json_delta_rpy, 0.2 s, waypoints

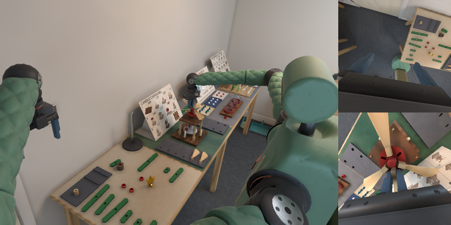R 718 -715 234, -3 -3 -100, 53 85 -4, 13. L 742 362 574, 0 0 -100, 0 -100 0, 110. Base. Camera 129 680 1051, 41 -76 -50, -86 -51 6

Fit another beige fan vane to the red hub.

{"right": {"position": {"x": 0.0, "y": 0.0, "z": -14.0}, "grip": 0.00}, "left": {"position": {"x": -0.5, "y": 0.6, "z": 0.4}, "rotation": {"roll": 0.0, "pitch": -0.1, "yaw": 0.0}}, "base": {"forward": 0.1, "left": -0.2, "turn_left": 0.0}}
